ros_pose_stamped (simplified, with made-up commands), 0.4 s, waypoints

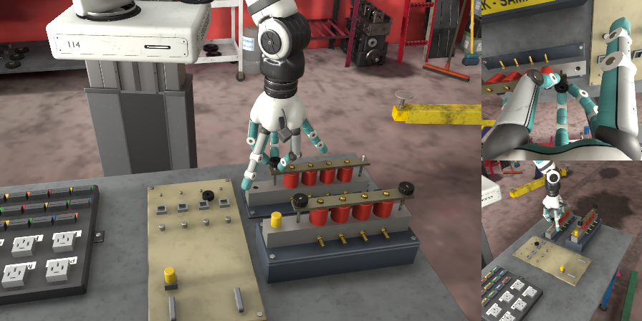R 346 396 970, 0 0 -100, -75 -66 0, 21, tips 0 -18 147, 100 -32 140, 11 15 147, -11 15 146, -100 -32 140. Camera 1068 368 1477, -81 -5 -58, -6 100 1
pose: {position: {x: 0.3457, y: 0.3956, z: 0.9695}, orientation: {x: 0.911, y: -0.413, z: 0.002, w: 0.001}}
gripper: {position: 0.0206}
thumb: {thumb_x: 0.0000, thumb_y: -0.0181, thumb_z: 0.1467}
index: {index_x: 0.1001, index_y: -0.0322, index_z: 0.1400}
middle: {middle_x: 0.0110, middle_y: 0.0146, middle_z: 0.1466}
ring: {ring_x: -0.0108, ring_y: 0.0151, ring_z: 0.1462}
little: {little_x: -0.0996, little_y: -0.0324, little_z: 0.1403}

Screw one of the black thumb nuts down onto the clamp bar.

pose: {position: {x: 0.3451, y: 0.3955, z: 0.9613}, orientation: {x: 0.911, y: -0.413, z: 0.002, w: 0.000}}
gripper: {position: 0.0061}
thumb: {thumb_x: 0.0000, thumb_y: -0.0094, thumb_z: 0.1425}
index: {index_x: 0.1003, index_y: -0.0330, index_z: 0.1397}
middle: {middle_x: 0.0067, middle_y: 0.0078, middle_z: 0.1429}
ring: {ring_x: -0.0062, ring_y: 0.0100, ring_z: 0.1430}
little: {little_x: -0.0994, little_y: -0.0325, little_z: 0.1404}
